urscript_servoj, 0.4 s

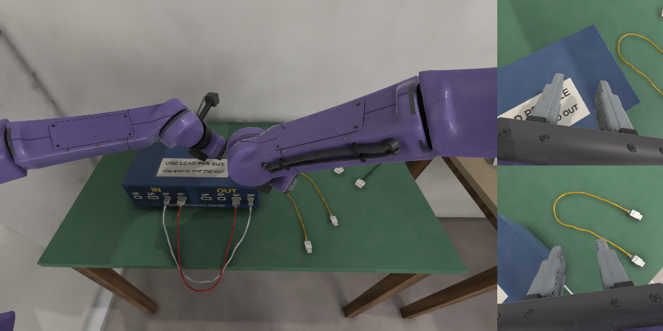R joints 143 1 49 108 -52 -78 -35, 485 -47 176, 47 -33 -82, -58 -81 0, 42. L joints 112 48 70 111 67 58 17, 571 103 175, 50 -34 -80, -57 -82 -1, 42. Torso joints 678. Base. Camera 128 7 612, 67 5 -74, 8 -100 0
servoj([2.4944, 0.0138, 0.8590, 1.8861, -0.9098, -1.3566, -0.6188]) # right
rq_move(140) # right
servoj([1.9487, 0.8366, 1.2244, 1.9289, 1.1753, 1.0061, 0.3024]) # left
rq_move(140) # left
set_torso([0.678])
set_base([0.000, 0.000, 0.0000])

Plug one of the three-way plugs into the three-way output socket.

servoj([2.5014, 0.0124, 0.8573, 1.8910, -0.9042, -1.3587, -0.6101]) # right
servoj([1.9527, 0.8366, 1.2250, 1.9341, 1.1728, 1.0099, 0.3071]) # left
set_base([0.093, -0.010, -0.2213])
